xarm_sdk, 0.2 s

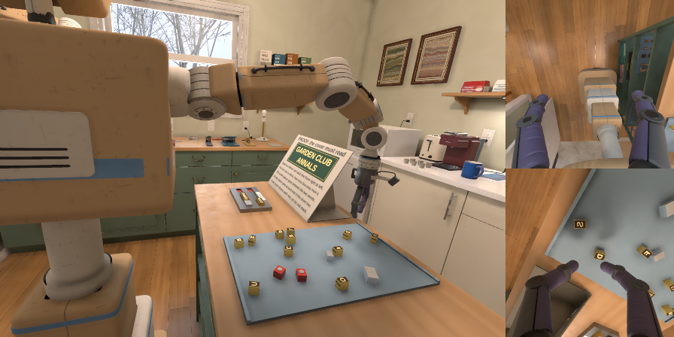R 17 -760 101, 1 2 -100, -54 84 1, 33, tips 0 -25 146, 0 24 146. L 400 89 281, 0 0 -100, 0 -100 0, 126, tips 0 75 146, 0 -74 147. Base. Camera -535 -234 416, 92 -28 -27, -28 -96 6
right.set_servo_cartesian([16.9, -760.1, 100.7, 179.4, 1.2, -147.6])
right.set_gripper_position(223)
right.move_thumb(0.0, -25.4, 145.7)
right.move_index(0.0, 24.3, 146.3)
left.set_servo_cartesian([399.8, 89.0, 281.2, -179.9, 0.1, 0.0])
left.set_gripper_position(850)
left.move_thumb(0.0, 74.6, 146.0)
left.move_index(0.0, -74.1, 146.5)
base.move(0.0, 0.0, 0.0)

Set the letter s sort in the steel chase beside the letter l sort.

right.set_servo_cartesian([-12.0, -798.1, 102.8, 179.9, 0.4, -146.0])
right.move_thumb(0.0, -25.0, 145.7)
right.move_index(0.0, 24.4, 146.2)
left.set_servo_cartesian([399.9, 88.8, 281.2, -179.9, 0.0, 0.0])
